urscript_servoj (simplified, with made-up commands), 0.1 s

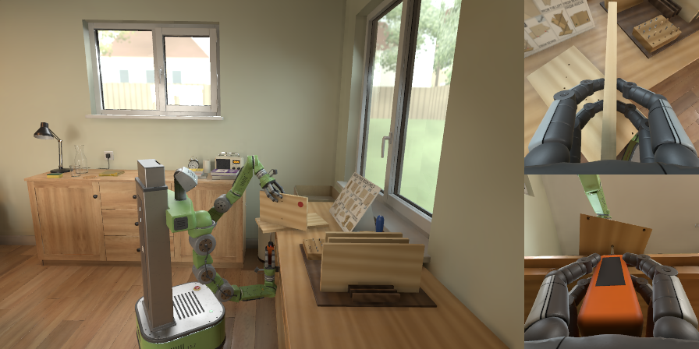R joints 1 2 23 56 -139 -124 -76, 482 -197 578, 0 3 100, -49 -87 2, 29, tips 18 -22 146, 18 23 146, -18 26 146, -18 -24 145. L joints -40 81 48 23 70 -140 133, 505 -247 902, 34 -62 -71, -88 -47 -1, 8, tips 19 10 145, 18 -14 145, -18 -14 145, -18 9 145. Torso joints 133. Base. Camera -367 -1579 1362, 49 85 -20, 87 -49 1
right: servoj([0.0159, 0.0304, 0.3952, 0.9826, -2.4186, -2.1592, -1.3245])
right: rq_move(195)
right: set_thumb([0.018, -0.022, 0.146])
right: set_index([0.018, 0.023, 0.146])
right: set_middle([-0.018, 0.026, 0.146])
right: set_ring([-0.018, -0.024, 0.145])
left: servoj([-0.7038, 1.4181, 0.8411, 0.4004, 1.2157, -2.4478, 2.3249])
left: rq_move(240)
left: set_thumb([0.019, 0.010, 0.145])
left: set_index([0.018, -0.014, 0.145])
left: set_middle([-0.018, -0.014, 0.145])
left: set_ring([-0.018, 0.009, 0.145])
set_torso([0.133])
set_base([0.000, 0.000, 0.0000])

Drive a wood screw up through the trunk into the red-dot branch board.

right: servoj([0.0158, 0.0239, 0.4080, 0.9895, -2.4293, -2.1399, -1.3337])
right: rq_move(226)
right: set_thumb([0.018, 0.010, 0.130])
right: set_index([0.019, -0.026, 0.114])
right: set_middle([-0.017, -0.026, 0.112])
right: set_ring([-0.017, 0.026, 0.110])
left: servoj([-0.7015, 1.3832, 0.8461, 0.3995, 1.2176, -2.4524, 2.3312])
left: rq_move(255)
left: set_thumb([0.019, -0.025, 0.121])
left: set_index([0.018, 0.034, 0.108])
left: set_middle([-0.018, 0.034, 0.108])
left: set_ring([-0.018, -0.035, 0.109])
set_torso([0.132])
set_base([0.000, 0.000, 0.0001])
